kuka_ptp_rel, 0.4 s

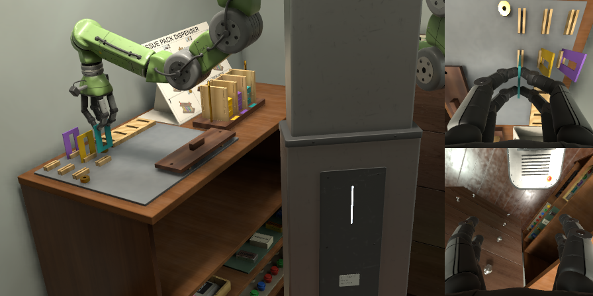R joints -17 -56 54 114 120 147 48, 261 -142 150, 0 0 -100, 0 100 0, 126, tips 18 -74 147, 18 74 147, -18 74 147, -18 -74 147. L joints 64 6 35 69 125 142 -63, 280 609 129, 0 0 -100, 56 83 0, 0, tips 18 7 145, 18 -7 146, -18 -7 146, -18 7 146. Torso joints 765. Base. Camera -1165 266 672, 91 0 -41, -3 -100 -7

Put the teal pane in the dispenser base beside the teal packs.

R: PTP_REL {A1 -0.23, A2 0.01, A3 0.03, A4 -0.01, A5 -0.10, A6 0.07, A7 0.15}
L: PTP_REL {A1 -10.09, A2 -9.20, A3 12.49, A4 2.51, A5 -11.34, A6 13.46, A7 -1.67}
